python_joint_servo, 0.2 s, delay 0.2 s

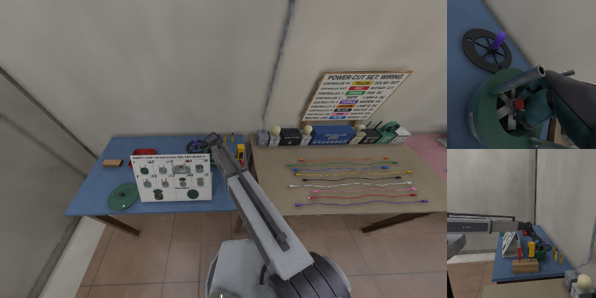R joints -39 79 183 -20 -52 20, 649 426 84, -3 -19 -98, 92 39 -10, 3, tips 15 30 121, 16 65 123, 7 33 70, -8 29 65, -17 31 57. Torso joints 717. Base. Camera 28 192 893, 62 17 -77, 27 -96 0
arm.servo_j([-0.674, 1.386, 0.183, -0.342, -0.915, 0.355])
arm.gripper.move(0.003)
arm.move_thumb(0.015, 0.030, 0.121)
arm.move_index(0.016, 0.065, 0.123)
arm.move_middle(0.007, 0.033, 0.070)
arm.move_ring(-0.008, 0.029, 0.065)
arm.move_little(-0.017, 0.031, 0.057)
torso.move(0.717)
base.move(0.000, 0.000, 0.000)

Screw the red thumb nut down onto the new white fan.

arm.servo_j([-0.675, 1.386, 0.183, -0.347, -0.917, 0.352])
arm.gripper.move(0.008)
arm.move_thumb(0.015, 0.026, 0.122)
arm.move_index(0.016, 0.068, 0.123)
arm.move_ring(-0.008, 0.028, 0.065)
arm.move_little(-0.016, 0.031, 0.058)
